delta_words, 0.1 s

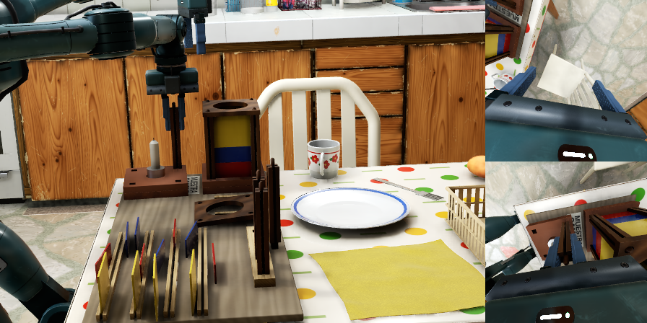R -162 392 1608, 0 100 0, 99 0 10, 18. L -125 253 1836, 1 100 0, -31 0 95, 110. Base. Camera 532, -1 29 96, 100 3 0

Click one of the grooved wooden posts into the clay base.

R up 3 open 13 L right 0 B500500500
